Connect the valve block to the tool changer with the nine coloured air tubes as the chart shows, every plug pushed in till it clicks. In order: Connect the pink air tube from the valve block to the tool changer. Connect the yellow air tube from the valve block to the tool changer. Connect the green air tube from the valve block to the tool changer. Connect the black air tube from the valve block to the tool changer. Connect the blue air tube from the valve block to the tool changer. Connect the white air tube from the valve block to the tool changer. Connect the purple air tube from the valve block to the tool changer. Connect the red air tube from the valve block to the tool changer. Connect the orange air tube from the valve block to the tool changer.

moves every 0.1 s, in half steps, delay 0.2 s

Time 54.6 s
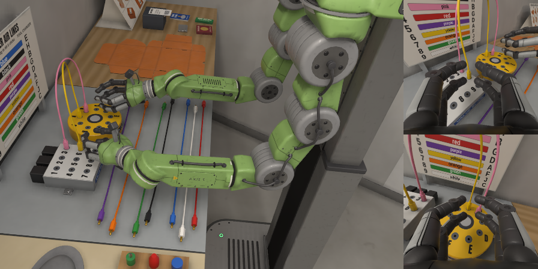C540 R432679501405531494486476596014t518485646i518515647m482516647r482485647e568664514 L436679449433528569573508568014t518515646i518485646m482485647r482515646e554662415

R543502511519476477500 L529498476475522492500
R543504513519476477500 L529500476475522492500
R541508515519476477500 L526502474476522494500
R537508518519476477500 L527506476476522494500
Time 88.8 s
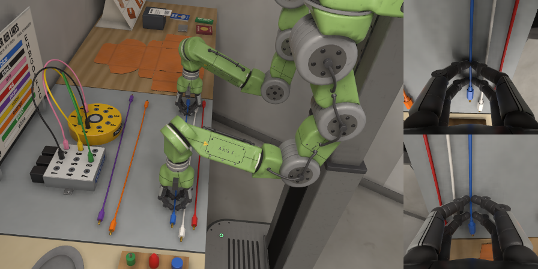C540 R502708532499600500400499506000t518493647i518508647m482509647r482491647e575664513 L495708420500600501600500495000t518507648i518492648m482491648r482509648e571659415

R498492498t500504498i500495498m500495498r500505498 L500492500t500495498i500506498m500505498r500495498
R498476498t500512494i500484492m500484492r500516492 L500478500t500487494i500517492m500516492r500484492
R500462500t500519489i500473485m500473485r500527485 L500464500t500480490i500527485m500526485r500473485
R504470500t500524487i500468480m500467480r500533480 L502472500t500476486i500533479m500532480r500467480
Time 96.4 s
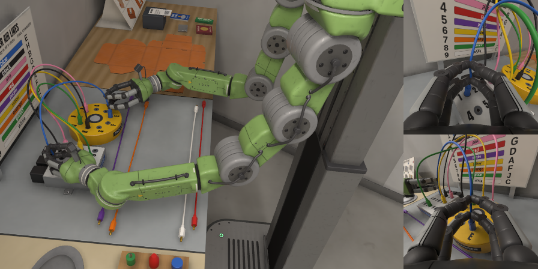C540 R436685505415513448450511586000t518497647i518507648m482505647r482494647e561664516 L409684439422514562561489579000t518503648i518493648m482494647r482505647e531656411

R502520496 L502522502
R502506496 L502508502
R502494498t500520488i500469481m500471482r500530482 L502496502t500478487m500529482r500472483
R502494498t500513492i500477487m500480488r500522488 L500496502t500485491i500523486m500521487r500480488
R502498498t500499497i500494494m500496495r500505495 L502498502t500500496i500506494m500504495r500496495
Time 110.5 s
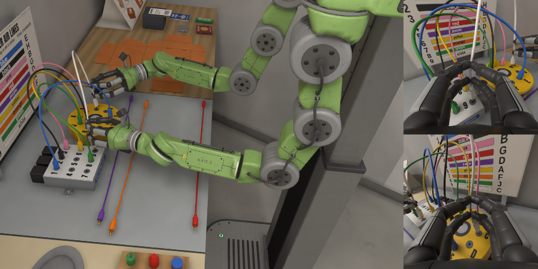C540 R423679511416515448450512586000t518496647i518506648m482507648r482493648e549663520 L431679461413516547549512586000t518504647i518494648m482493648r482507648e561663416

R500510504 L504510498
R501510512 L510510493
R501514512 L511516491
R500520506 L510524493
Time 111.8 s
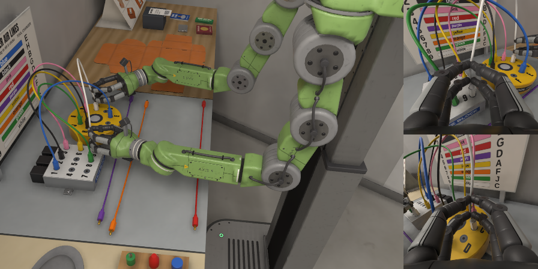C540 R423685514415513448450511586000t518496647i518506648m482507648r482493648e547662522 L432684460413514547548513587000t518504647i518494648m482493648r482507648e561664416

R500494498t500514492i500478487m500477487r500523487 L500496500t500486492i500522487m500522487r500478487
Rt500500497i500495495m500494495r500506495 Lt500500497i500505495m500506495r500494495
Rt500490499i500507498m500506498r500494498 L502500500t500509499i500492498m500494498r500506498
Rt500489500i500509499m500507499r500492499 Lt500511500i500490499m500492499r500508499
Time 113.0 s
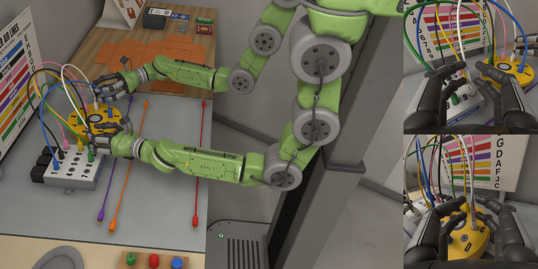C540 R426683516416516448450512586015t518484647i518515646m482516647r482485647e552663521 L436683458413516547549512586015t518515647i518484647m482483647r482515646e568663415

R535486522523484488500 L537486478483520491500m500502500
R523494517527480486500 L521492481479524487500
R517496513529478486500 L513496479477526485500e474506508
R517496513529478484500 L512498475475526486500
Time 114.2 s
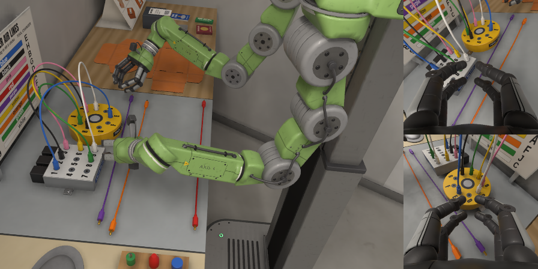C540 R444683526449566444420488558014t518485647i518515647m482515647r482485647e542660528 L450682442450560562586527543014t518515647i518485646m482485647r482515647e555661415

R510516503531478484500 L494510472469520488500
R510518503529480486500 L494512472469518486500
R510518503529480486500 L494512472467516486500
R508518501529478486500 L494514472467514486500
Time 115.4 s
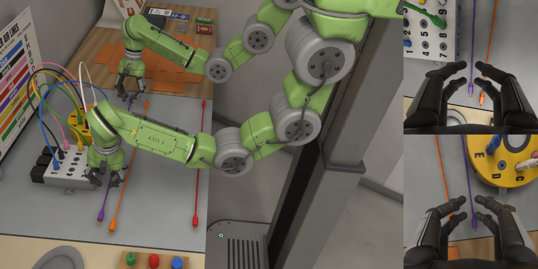C540 R448697529493599487400494508014t518485647i518515647m482515647r482485647e526653522 L447694424492599514600508499014t518515647i518485646m482485647r482515647e526651416

R502508498512492495500 L502512502486502493500
R502502500506496498500 L502504502
L502500500498500500500
hold
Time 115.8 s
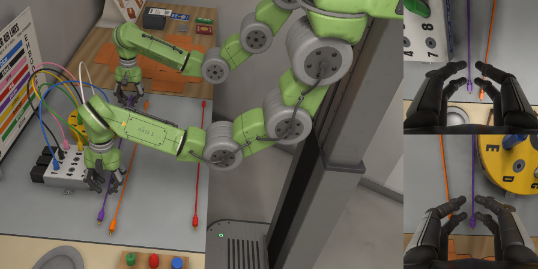C540 R448700529500600499400500499014t518485647i518515647m482515647r482485647e524652520 L447699424500600500600500496014t518515647i518485646m482485647r482515647e523650418

hold
R497496510 L497500486500496500500
R493496520 L494504474502494498500
R495514516 L495522480
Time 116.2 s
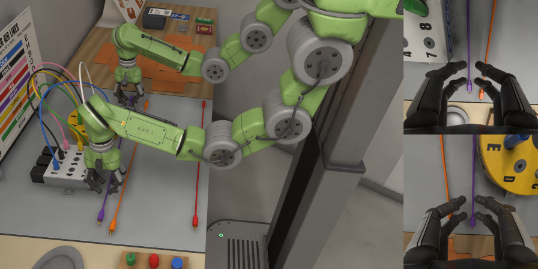C540 R448700529500600500400500498014t518485647i518515647m482515647r482485647e523652520 L447699423499600500600501496014t518515647i518485646m482485647r482515647e523650418

R500536506 L499540492500498500500
R502542500 L504544498
R504536500t500504500i500497500m500497500r500503500 L504536500t500497500i500502500m500503500r500497500
R504524500t500506500i500495500m500495500r500505500 L504524500t500495500i500504500m500506500r500495500
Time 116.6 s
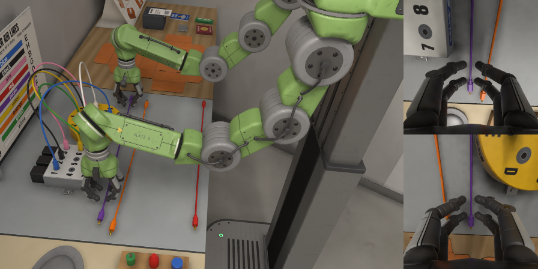C540 R447705532501600500400501498014t518485647i518515647m482515647r482485647e523652521 L446705420501600500600499499014t518515647i518485646m482485647r482515647e522651417

R504512500t500506500r500505500 L502512500t500495500i500504500
Rt500506500i500495500m500495500r500505500 Lt500495500i500505500m500505500r500495500
Rt500506500i500495500m500495500r500505500 Lt500495500i500505500m500505500r500495500
Rt500506500i500495500m500495500r500505500 Lt500495500i500505500m500505500r500495500
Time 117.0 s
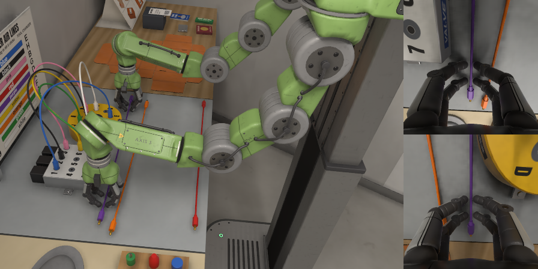C540 R447708532500600500400500498005t518489647i518511647m482511647r482489647e523652521 L446708420500600500600500499006t518510647i518488646m482489647r482511647e523652417

R500508498t500506500i500495500m500494500r500506500 Lt500495500i500505500m500506500r500495500
Rt500507499i500494499m500494499r500507499 Lt500494500i500506500r500494500
Rt500507499i500493499m500493499r500508499 Lt500493499i500507499m500507499r500493499
Rt500505498i500495498m500495498r500505498 Li500508499m500508499r500492499
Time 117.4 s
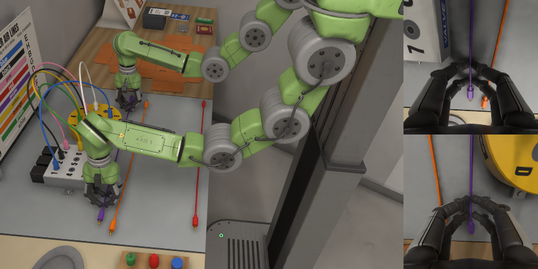C540 R447708532500600500400500498000t518493648i518508648m482508648r482491648e523652521 L446708420500600500600500499000t518507648i518491648m482491648r482509648e522652417

Rt500513494i500484493m500484493r500516493 Lt500493496i500509496m500509496r500491496
R500504498t500520489i500474485m500474485r500527485 L502502502t500485492i500520490m500520490r500480490
R502492498t500524486i500468480m500468480r500533480 L504492500t500479488i500529483m500529483r500470483
R502476498m500468481r500532481 L502474500t500476487i500532480m500533480r500467480
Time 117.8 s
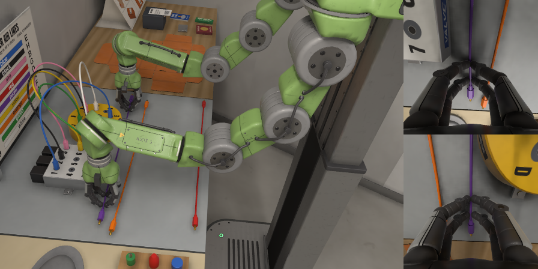C540 R447708532500600500400500498000t518494648i518508648m482508648r482491648e523652521 L446708420500600500600500499000t518505648i518492649m482491649r482508648e522652417

R504460500i500469481 L504460500t500478488r500468481
R506468500 L506470500i500531481
hold
R502496500
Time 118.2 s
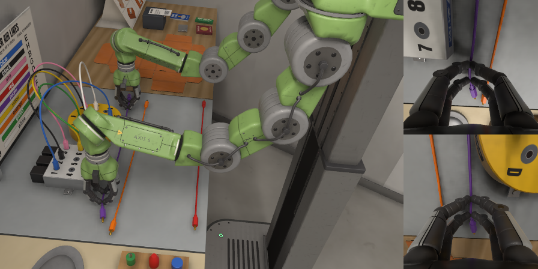C540 R447703532500600500400500498000t518494648i518507648m482508648r482492648e523652521 L445703420500600500600500499000t518503647i518493648m482492648r482507648e523651417

hold
hold
hold
hold
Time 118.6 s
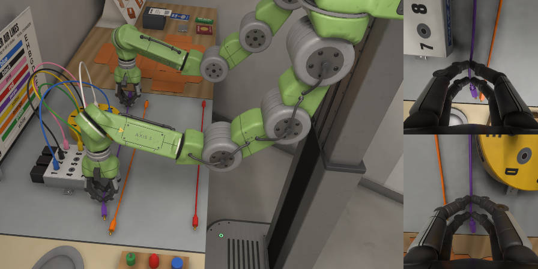C540 R447703532500600500400500498000t518494648i518507648m482508648r482492648e523652521 L446703420500600500600500499000t518503647i518493648m482492648r482507648e522651417

R504498500
hold
L502498500
hold
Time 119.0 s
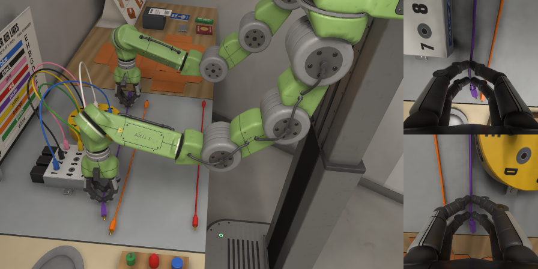C540 R447703532500600500400500498000t518494648i518507648m482508648r482492648e523652521 L446702420500600500600500499000t518503647i518493648m482492648r482507648e522651417

R502492500496506504500 L502490500506498502500
R504484502488512507500 L506480498514494503500
R508478503481518511500 L508470497520492505500
R510474501477522514500 L510466497526490506500
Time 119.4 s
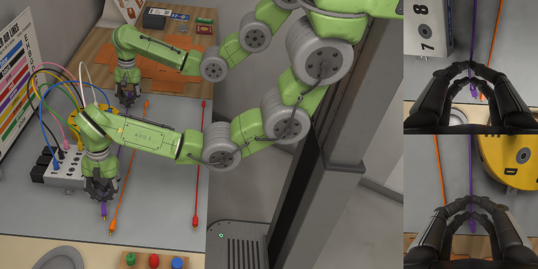C540 R447701532498600496400498503000t518494648i518507648m482507648r482492648e524652522 L446701420499600505600501501000t518503647i518493648m482492648r482507648e523650416

R510472501475524514500 L508462497529488508500e513504479
R508472501475522514500 L508462495529488508500e511506479
R506472502475522516500 L502464498528490506500
R506472502473522516500 L498466500530490506500
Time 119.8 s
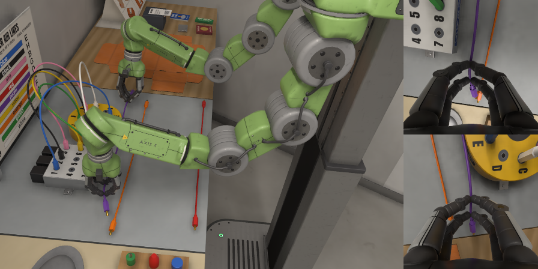C540 R448696532487598482402491518000t518494648i518507648m482507648r482492648e529655525 L447694420493597522600505508000t518503647i518493648m482492648r482507648e527651412

R508472499473522516500 L492468503531490508500
R508472497475522516500 L486468505529490508500
R506472496475522516500 L480470507529492508500
R506472494473522516500 L477474510529492510500
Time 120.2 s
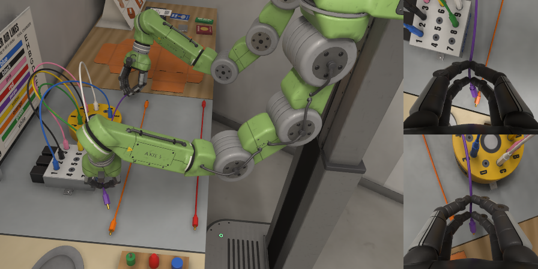C540 R449690531472590467408485536000t518495648i518507648m482507648r482492648e537657527 L445687421486590541598508517000t518503647i518493648m482492648r482507648e528651409

R503474492473520518500 L475480510531492510500
R503476488473520518500 L473482512531494510500
R501476486473518518500 L473484512529494510500
R501476484473518518500 L471484512529494510500
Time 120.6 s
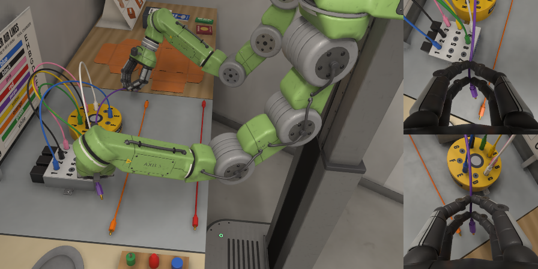C540 R449684530456578457417483553000t518496647i518506648m482507648r482492648e544660526 L440681424477578559596509525000t518503647i518493648m482492648r482507648e526650406

R499476482473518518500 L471486512531496510500
R499480480473518518500 L471486514531496510500
R495482478471516520500 L471490518531496510500
R490484477471516520500 L471492520531498510500
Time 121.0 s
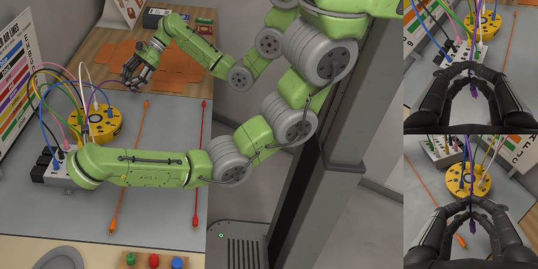C540 R448679526440563450428485567000t518496647i518507648m482507648r482492648e552663523 L433678427471561573595510530000t518503647i518493648m482492648r482507648e524650404

R486486477471516518500 L473492522531498510500
R484492477471516518500 L475494524531498510500
R481496479469516520500 L476496530531500508500
R479500479469514518500 L478498531531500508500
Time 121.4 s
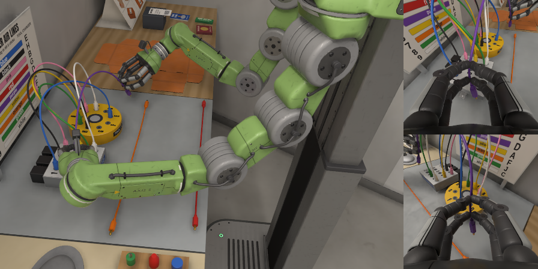C540 R445675521427543446438492578000t518496647i518507648m482507648r482493648e558664519 L426676432466541585594509534000t518503647i518493648m482492648r482507648e521650402

R473502478471514518500 L480502537527498508500
R468504476473514516500 L481506545524498506500
R462508474483510511500 L481506551516500503500
R454508471492504505500 L483506549506500502500
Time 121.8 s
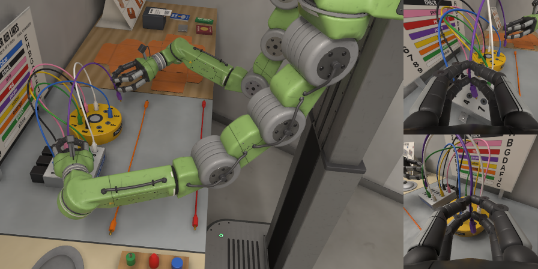C540 R439675516418521448447502585000t518496647i518507648m482507648r482493648e561665518 L421675439464521591593507535000t518502647i518493648m482492648r482507648e516649403

R462506474498500502500 L488504539
R479502485 L495502522
R494500494
R502498498 L502498502
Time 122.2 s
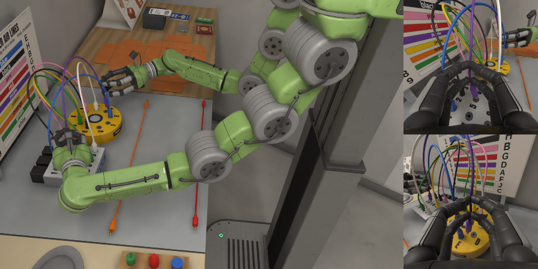C540 R430676511416515449449506586000t518497647i518507648m482505647r482494648e556665518 L417677448464516592593506535000t518502647i518493648m482492648r482507648e513648406

hold
L502498500
hold
hold
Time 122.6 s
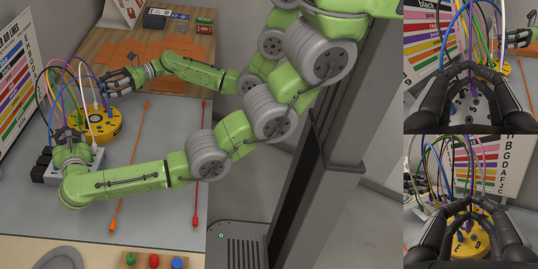C540 R430676510416515449449505586000t518497647i518507648m482505647r482494648e556665518 L417677449464516592593506535000t518502647i518493648m482492648r482507648e513648406

hold
hold
L504498500
hold
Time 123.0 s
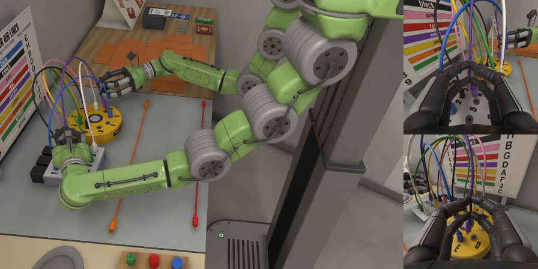C540 R430676511416515449449505586000t518497647i518507648m482505647r482494648e556665518 L417677449464516592593506535000t518502647i518493648m482492648r482507648e513648406

hold
hold
hold
hold
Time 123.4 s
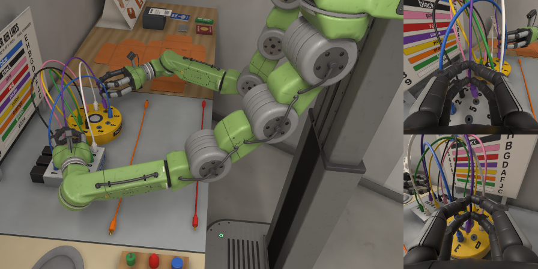C540 R430676510416515449449505586000t518497647i518507648m482505647r482494648e556665518 L417677449464516592593506535000t518502647i518493648m482492648r482507648e513648406

hold
hold
R502500502508498505500 L502500500500500502500
R500504504515496509500
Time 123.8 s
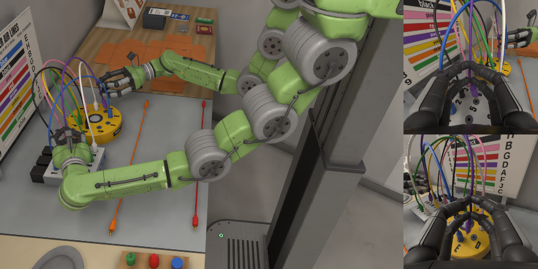C540 R430676510416515449449505586000t518497647i518507648m482505647r482494648e556665518 L417677449464516592593506535000t518502647i518493648m482492648r482507648e513648406

R500504504517496509500 L504500500498500502500
R500502504515498509500 L504502500498500502500
L504500500500500502500
R502500500504500502500
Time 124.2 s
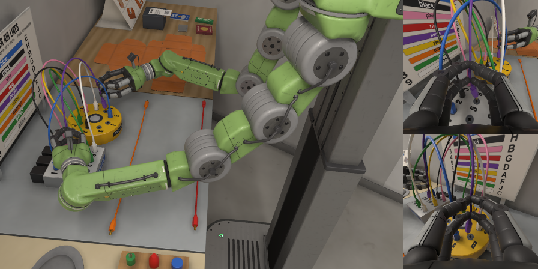C540 R429677511416516448447494585000t518497647i518507648m482505647r482494648e556665519 L417677449464516592593508535000t518502647i518493648m482492648r482507648e514648406

hold
hold
hold
R502502504 L502504500
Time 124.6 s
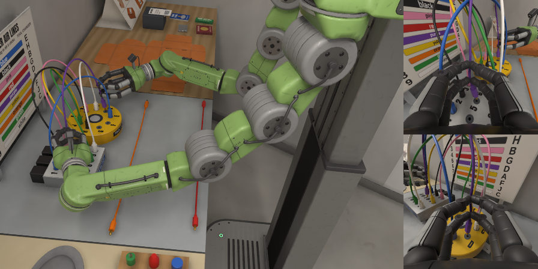C540 R429678511416516449447491584000t518497647i518507648m482505647r482494648e556665519 L417678449464515592593508535000t518502647i518493648m482492648r482507648e513648406

R505504508 L502508500
R502506506 L502510500
R502508502 L502508502
R500510498 L500508502
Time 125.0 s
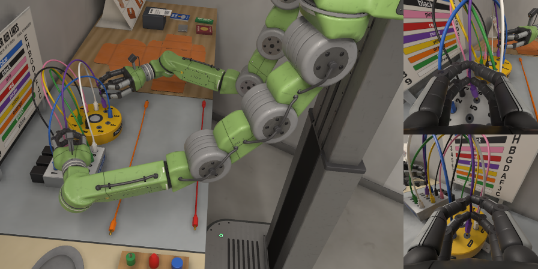C540 R430678512416516449447491584000t518497647i518507648m482505647r482494648e555665519 L417679449464515592593508535000t518502647i518493648m482492648r482507648e513648406

R500510498 L502510502
R506510500 L510510501
R512512499 L518510499
R514518499 L520516499
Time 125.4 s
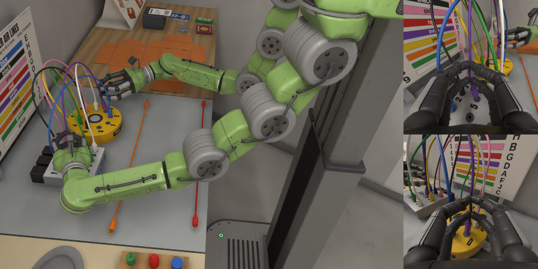C540 R429680512416516449447491584000t518497647i518507648m482505647r482494648e555665519 L417681449464515592593508535000t518502647i518493648m482492648r482507648e512648406

R510524499 L516522499
R504532500 L508532499
R502540500 L504538500
R502536500 L502536502
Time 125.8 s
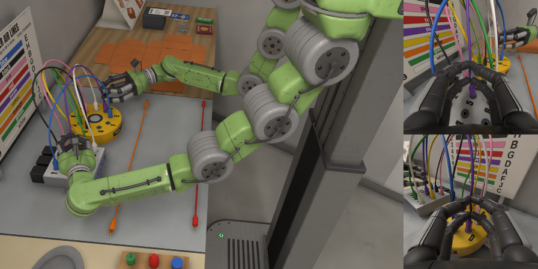C540 R431683512415515449447490584000t518497647i518507648m482505647r482494647e556665519 L420683448463515592593509536000t518502647i518493648m482492648r482507648e513648406

Lm500532481
hold
hold
R500508498 L504508504
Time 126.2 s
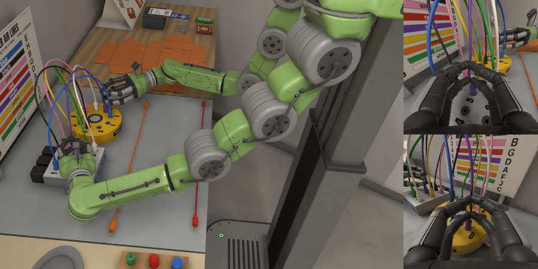C540 R431684512415514449447490584000t518497647i518507648m482505647r482494647e555665519 L420685448463514592593510536000t518502647i518493648m482492648r482507648e512647405

R502494498t501521488m500471482r500529482 L504496504t500480488m500531481
R502494500t501514492i500478487m500480488r500521488 L504498502t500487492i500523487m500523487r500478487
Rt501500497i500495495m500496495r500505495 Lt500502497i500506495m500506495r500495495
R502500500t501490500i500507499m500508499r500493499 L504502502t500511499i500494498m500494498r500507498
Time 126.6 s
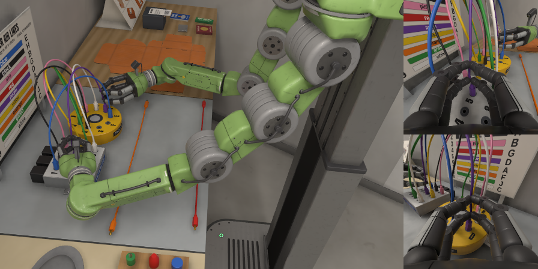C540 R431683512416515449447490584000t518496647i518507648m482505647r482494647e556665519 L420684448463515592593509536000t518502647i518493648m482492648r482507648e514649406

Rt501488500i500509499m500510499r500491499 Lt500511500i500491499m500492499r500508499
Rt500489501m500511501r500490500 Li500490500m500492500r500508500
Rt500496501i500505501m500506501 Li500494501m500495501
Rt500499500m500502500r500498500 Li500499500m500499500
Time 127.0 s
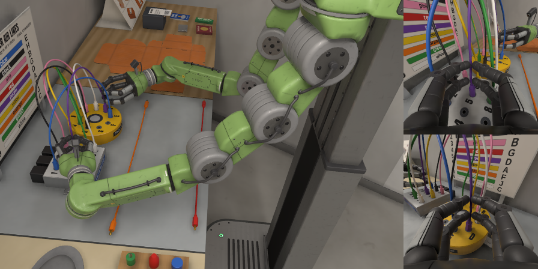C540 R431684512416516449447491584009t519487646i518512646m482512646r482488646e557665519 L420684449464515592593508535009t518513646i518488646m482487646r482513646e514649406

R506496504t500501500m500499500 L506498496
R529490516r500502501 L514492473i500501500
R552484529500498500500i500499500 L525484448498502500500
R566480536508494495500 L530478434492506501500r500500501
